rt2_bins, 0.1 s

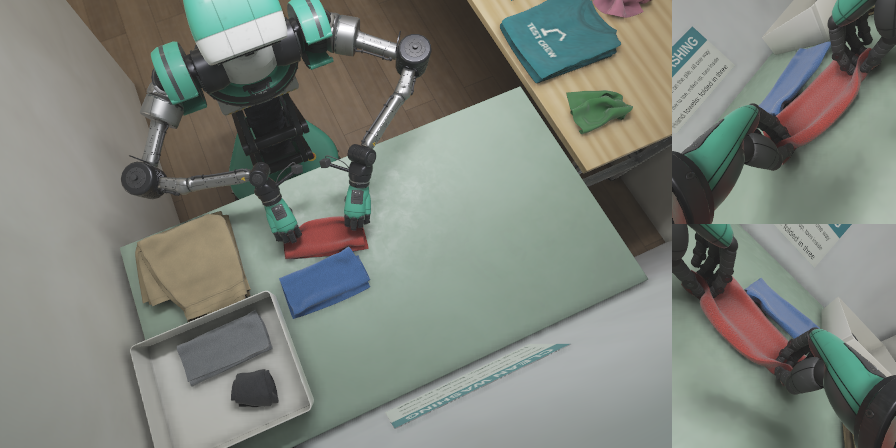R 569 -69 25, 17 1 -99, 98 7 17, 2, tips 18 43 122, 23 60 125, 4 59 125, -13 54 122, -27 56 109. L 605 107 25, 15 -9 -98, -86 47 -17, 1, tips 18 -42 122, 20 -59 126, 4 -57 125, -13 -52 122, -28 -54 110. Base. Camera 934 -54 1206, -27 9 -96, 39 92 -2

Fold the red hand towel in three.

0 128 128 129 128 128 128 255 128 128 128 128 128 128 128 128 128 128 127 128 128 127 128 128 129 129 128 128 128 255 128 128 128 128 128 128 128 128 128 128 128 128 128 128 128 128 128 128
